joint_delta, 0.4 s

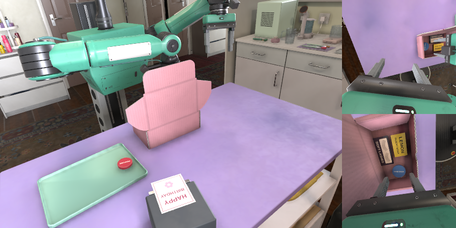R joints 106 21 -97 96 -76 86 -7, 562 -18 907, 1 2 -100, -99 16 -1, 59. L joints 129 42 -108 97 117 -84 24, 589 200 1054, 14 -14 -98, -47 -88 5, 80. Torso joints 460. Base. Camera 1146 -479 1276, -69 52 -49, 64 77 -8

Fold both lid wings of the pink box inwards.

R539656546603544528463491 L404512563494497603230479 T501 B500500500
